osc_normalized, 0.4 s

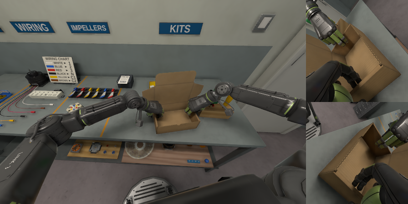R 434 -343 67, 28 -17 -95, 5 99 -16, 30, tips 15 24 124, 23 69 125, 7 69 125, -10 41 66, -21 39 60. L 456 -104 66, 26 -1 -96, 5 100 0, 29, tips 15 -25 124, 24 -70 125, 7 -69 125, -10 -41 66, -21 -39 60. Base. Head -12 46. Camera 101 -19 567, 68 -14 -72, -21 -98 0

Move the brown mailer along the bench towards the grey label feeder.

[0.000, 0.000, 0.000, 0.000, 0.000, 0.000, 0.59, 0.000, 0.040, 0.002, 0.000, -0.026, 0.000, 0.000, -0.037, 0.000, 0.000, 0.000, 0.000, 0.000, 0.000, 0.000, 0.000, 0.000, 0.000, 0.000, 0.000, 0.000, 0.59, 0.000, -0.035, 0.000, 0.000, 0.032, 0.000, 0.000, 0.036, 0.000, 0.000, 0.000, 0.000, 0.000, 0.000, 0.000, 0.000, 0.000, 0.000, 0.000, 0.000]
